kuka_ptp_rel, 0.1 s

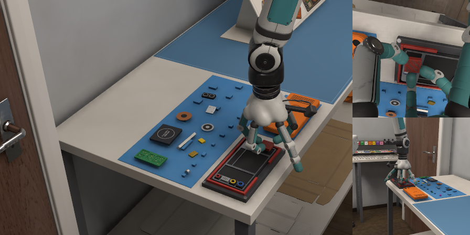R joints -26 43 121 -10 18 -20, 434 170 32, 0 -6 -100, 57 82 -5, 27, tips 0 -21 133, 106 -35 135, 13 18 132, -12 17 133, -105 -34 135. Torso joints 818. Base. Camera -211 1067 874, 60 -57 -57, -72 -69 -6

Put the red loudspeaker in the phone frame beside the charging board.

PTP_REL {A1 -0.05, A2 -0.05, A3 -0.02, A4 0.06, A5 0.07, A6 -0.01}
GRIP(24.3)
